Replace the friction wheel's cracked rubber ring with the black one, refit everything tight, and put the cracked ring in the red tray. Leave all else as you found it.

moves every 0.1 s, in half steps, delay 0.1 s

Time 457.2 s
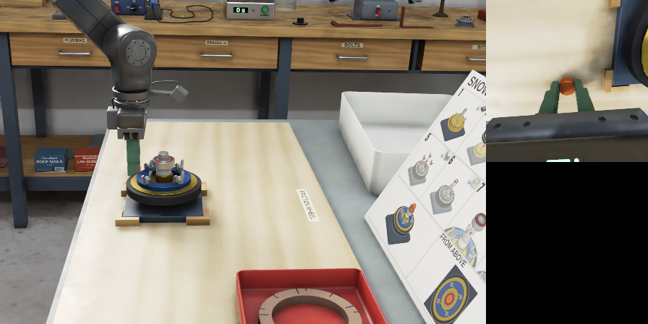C521 R454619530500600500510500401024e399487515

R498474498
R500458500
R498440498
R502422492
R508414483
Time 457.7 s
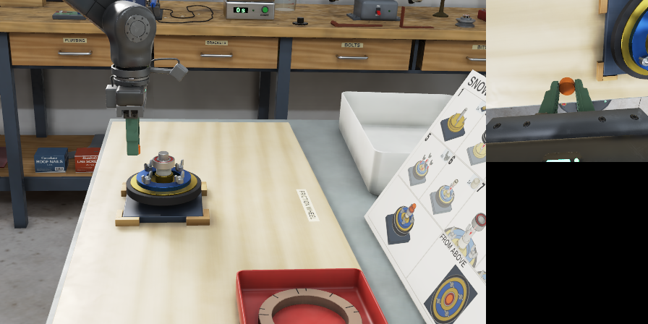C521 R454609530500600500510500401024e392483511

R520422463
R531440441
R540466425
R546486418
R548498416
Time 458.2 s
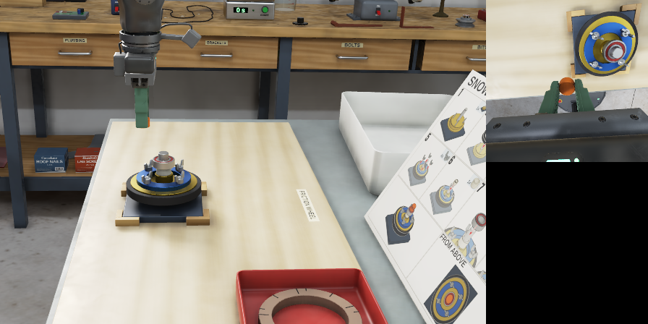C521 R461591515500600501510501401024e386479502

R546500418
R537508432
R526512452
R511510476
R504502493
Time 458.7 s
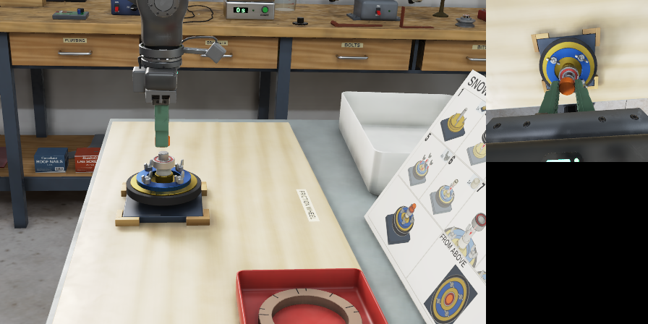C521 R472593498499600500510500401024e395482497

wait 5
R498500502
hold
hold
hold
R496504499
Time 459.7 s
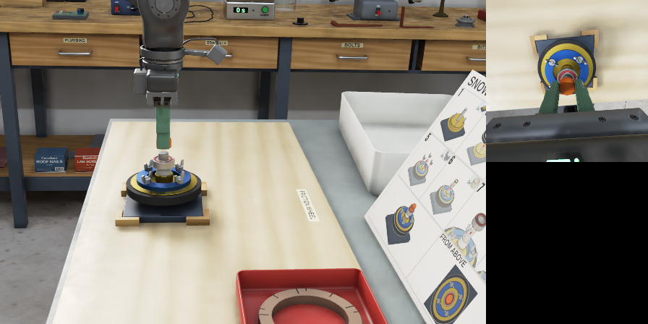C521 R472593498500600500510500401024e395482497

R496510499
R498512500
R498510500
R498510500
R498510500500500498500
